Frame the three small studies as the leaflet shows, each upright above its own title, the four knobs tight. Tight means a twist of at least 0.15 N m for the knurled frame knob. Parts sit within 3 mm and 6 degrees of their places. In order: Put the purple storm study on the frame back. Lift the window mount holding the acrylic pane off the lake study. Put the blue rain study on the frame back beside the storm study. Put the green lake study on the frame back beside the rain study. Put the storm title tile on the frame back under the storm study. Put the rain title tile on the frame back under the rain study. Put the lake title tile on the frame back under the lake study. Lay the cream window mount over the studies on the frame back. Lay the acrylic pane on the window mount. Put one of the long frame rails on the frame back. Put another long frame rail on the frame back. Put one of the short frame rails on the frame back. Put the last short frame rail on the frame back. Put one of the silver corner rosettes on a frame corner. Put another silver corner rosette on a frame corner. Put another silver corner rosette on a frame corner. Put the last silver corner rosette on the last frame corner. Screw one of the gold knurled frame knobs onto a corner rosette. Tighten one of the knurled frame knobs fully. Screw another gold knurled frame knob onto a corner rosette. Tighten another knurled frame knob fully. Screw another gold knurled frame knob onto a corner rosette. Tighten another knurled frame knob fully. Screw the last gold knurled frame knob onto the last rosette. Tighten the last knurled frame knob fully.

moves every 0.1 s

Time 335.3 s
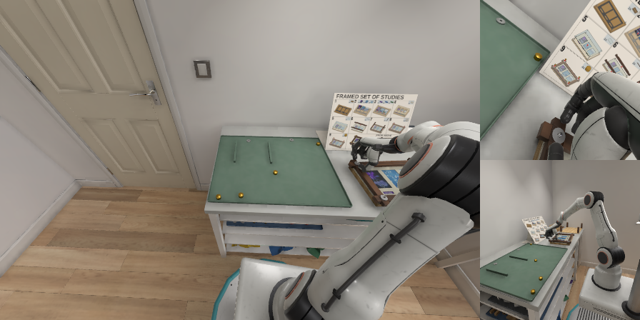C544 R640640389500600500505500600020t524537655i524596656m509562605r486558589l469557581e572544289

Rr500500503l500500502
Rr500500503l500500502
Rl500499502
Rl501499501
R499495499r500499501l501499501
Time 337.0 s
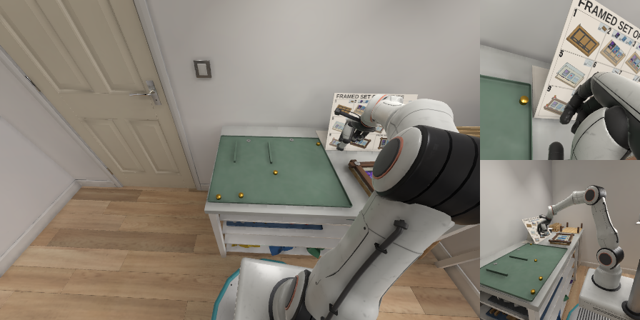C544 R618625408493600505555500583019t524538655i524595657m509562606r486557594l470555585e558539288

R472500522502519502500
R472499523502519501500
R472499523502519501500
R469499525503521502500
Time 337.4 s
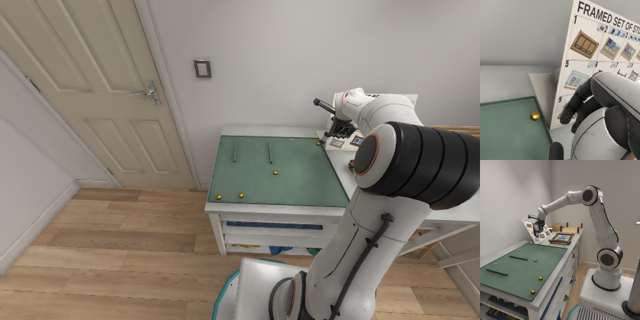C544 R607625418492599510577500564019t524538655i524595657m509562606r486557594l470555585e553540293

R466499527504524502500
R462500530504526501500
R458500534504529501500
R454502536504531501500
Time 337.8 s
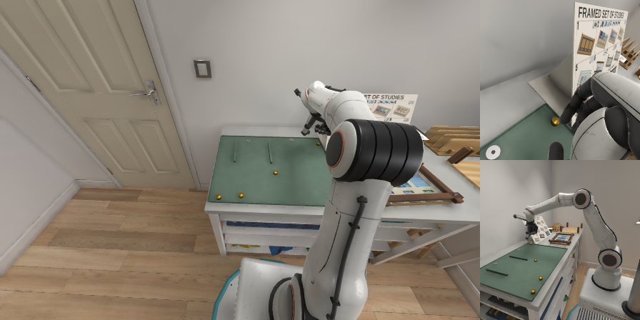C544 R591625432494598519596500529019t524538655i524595657m509562606r486557594l470555585e548546305

R458509532503527500500
R468516525503521500500
R482522514502513501500
R491524506501506501500
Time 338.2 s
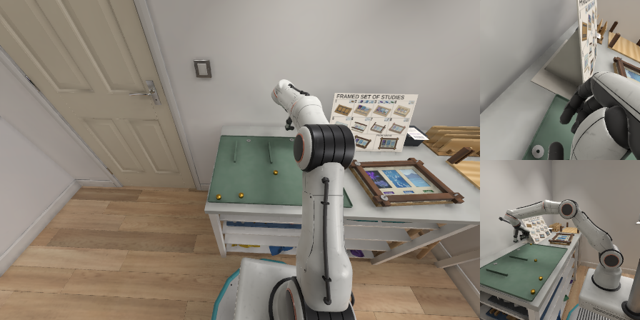C544 R578630443501597524600499497019t524538655i524595657m509562606r486557594l470555585e541558321

R498519501
R500512499
R501505498
hold
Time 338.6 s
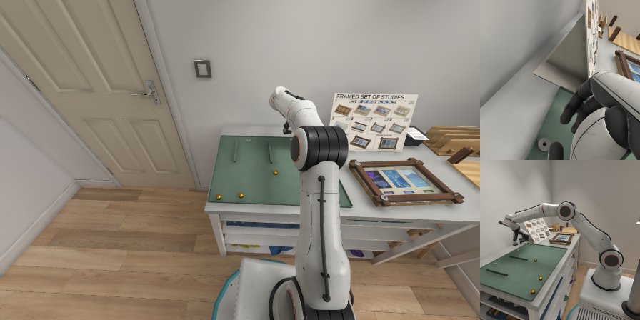C544 R577637443501597524600500496019t524538655i524595657m509562606r486557594l470555585e541560323

hold
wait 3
R501499499
R502499499
hold
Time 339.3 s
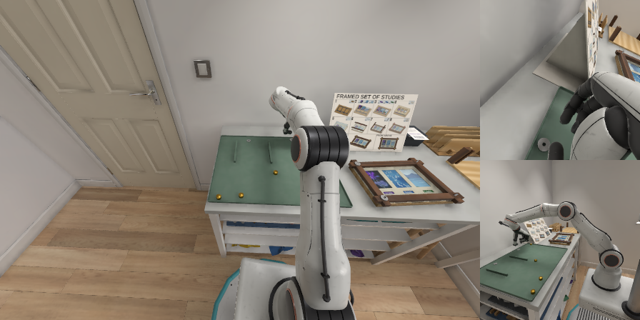C544 R577637443501597524600500496019t524538655i524595657m509562606r486557594l470555585e541560322

hold
R500500499
R500505501
R500511503
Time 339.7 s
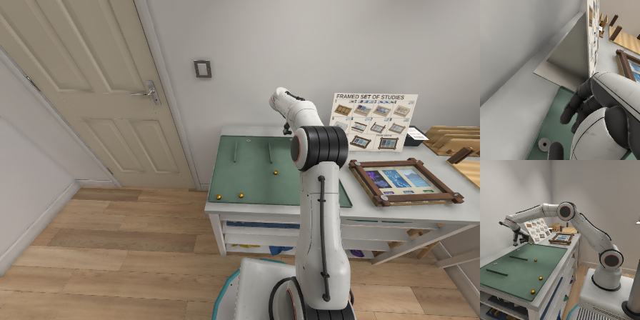C544 R577637444501597524600500496019t524538655i524595657m509562606r486557594l470555585e541560323

R499519505
R499523506
R499522504
R500517502
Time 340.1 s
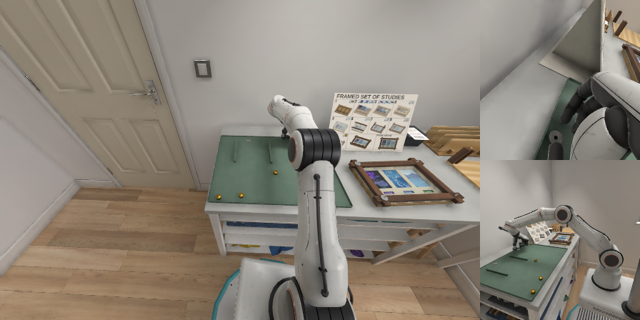C544 R577648446501597524600500496019t524538655i524595657m509562606r486557594l470555585e541564326

R500511500
R501507499
hold
R501500499
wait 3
R500499499t500504500i500497500
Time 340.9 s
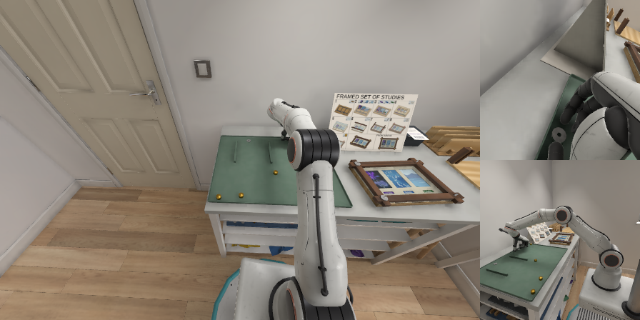C544 R577650447501597524600500496019t524538655i524595657m509562606r486557594l470555585e541565327

Rt500506500i500495500
Ri500495500
Ri501495500
Ri501495500
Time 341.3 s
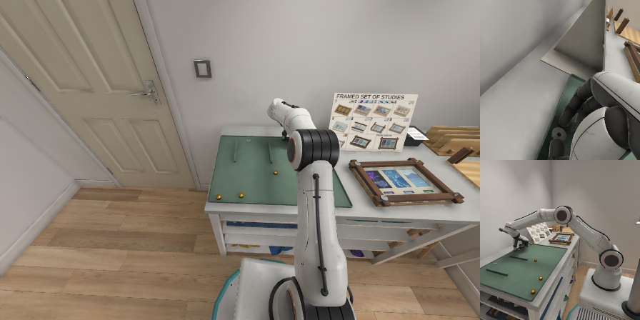C544 R577650446501597524600500496010t524544655i525590657m509562606r486557594l470555585e541565327

Rt500501500i501495500
Rt500502500i500495500
Rt500503500i500495500
Rt500500499i500499499
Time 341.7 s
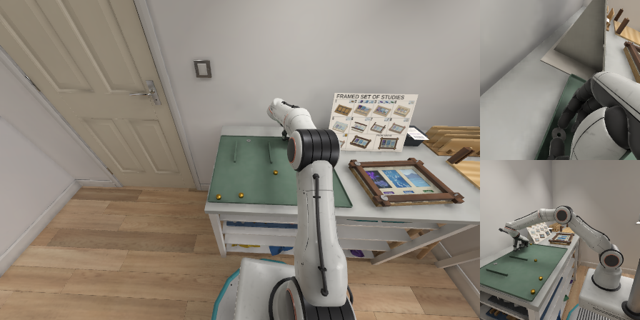C544 R577650446501597524600500496007t524545655i525585657m509562606r486557594l470555585e541565327

Rt500502498i500497498m500500498r500500498l500500498
Rt501503498i501497498m500499495r500500496l501500496
R501498499t501504499i501496499r500500496l501501496
R501495499m500500495r500500496l501501496
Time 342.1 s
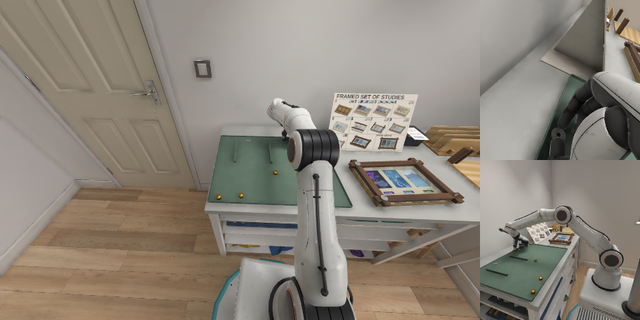C544 R577650446501597524600500496006t524545654i526583656m509561601r486557590l470556581e541565327

R500488499t500505499m500500495r500500496l501501496
R500480499r500500496
R500470499m500500496r500501496l500501497
R501463500m500500496r500501496l500501497
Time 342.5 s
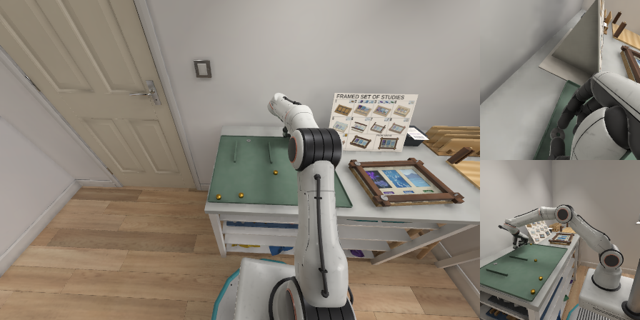C544 R577644446501597524600500496005t524545655i526583657m509561597r486557586l470557578e541563326

R501460500
R501463499t501504498m500501497r499502498l500501498
R500473499
R500482499
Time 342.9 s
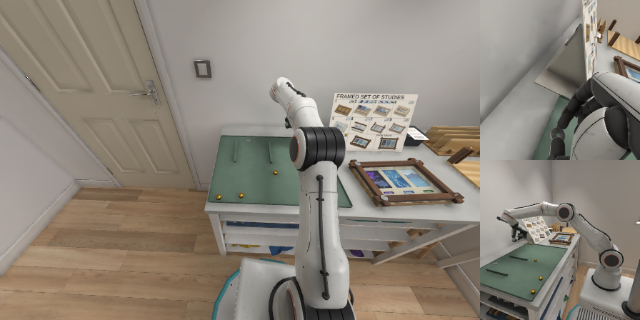C544 R577627446501597525600500496006t524545655i526583657m509562592r486559582l469558574e541561324

R500492499m500501500r500502499
hold
hold
R500500499500501500500
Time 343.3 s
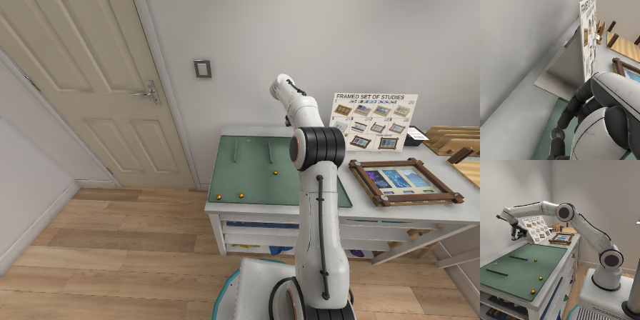C544 R577625446501597524600500496006t524545655i526583657m509563592r486560582l469558574e541561324

hold
R504499497
R510498493
R520498486
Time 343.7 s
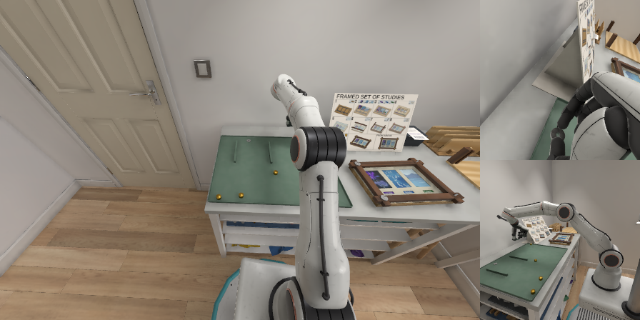C544 R579626445501597524600500495006t524545655i526583657m509563592r486561582l469558574e542561323

R531497479
R541498472
R548498468
R552498466
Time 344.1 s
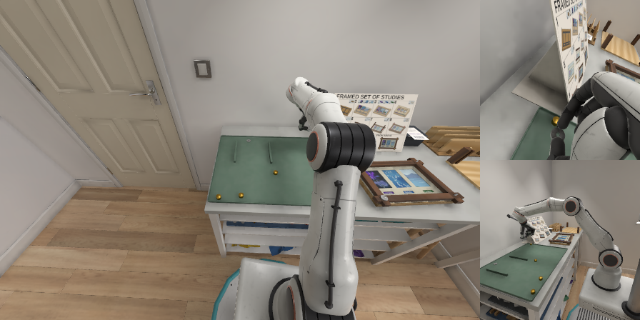C544 R595625435501597525600500495006t524545655i526583657m509563592r486561582l469558574e547552314

R553498466
R552499467
R553499468
R553498469499500500500
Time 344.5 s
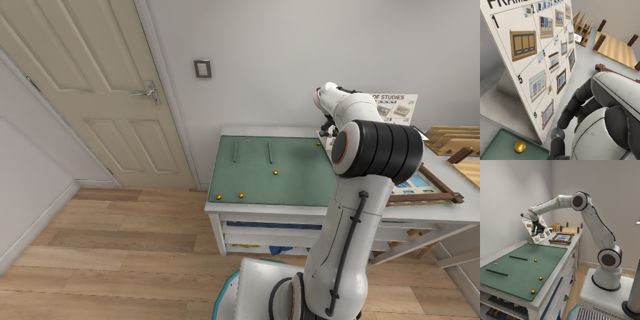C544 R618625421501597525600500496006t524545655i526583657m509563592r486561582l469558574e554546305

R554498470
R555499471
R555499473
R556499474
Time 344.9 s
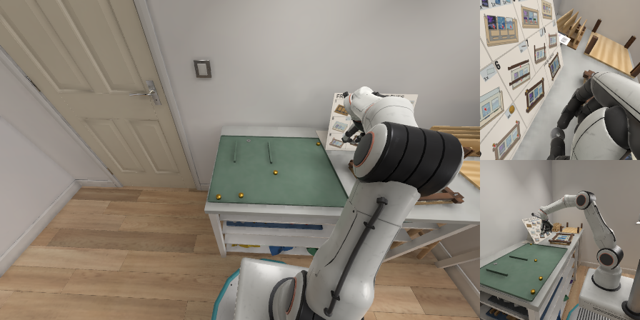C544 R638625410500597524600501496006t524545655i526583657m509563592r486561582l469558574e561545300

R556499475
R557499477
R558499479
R558499481
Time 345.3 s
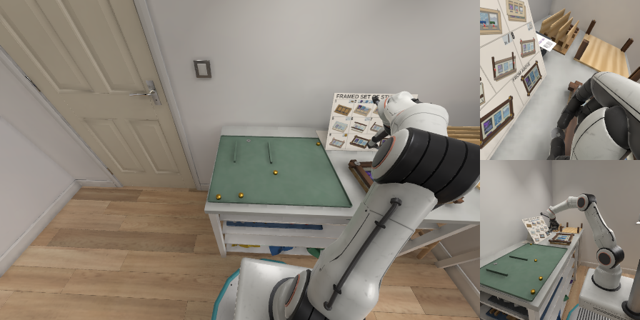C544 R666625399500597523600501496006t524545655i526583657m509563592r486561582l469558574e571548299

R558499482
R559499483
R560499484
R557500486
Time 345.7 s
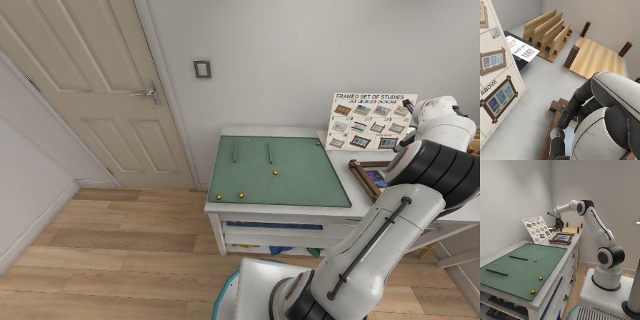C544 R692625391500597523600501496006t524545655i526583657m509563592r486561582l469558574e584557302

R554502487
R544506489
R532509493
R518509497
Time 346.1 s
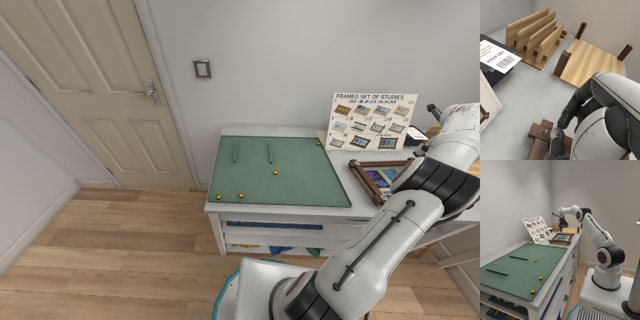C544 R710627387500597523600501496006t524546655i526583657m509563592r486561582l469558574e597570304

R507508499
R500505501
Rt501503499i500497499r500499500
R499499500i500498499m500500502r500499502l501499502
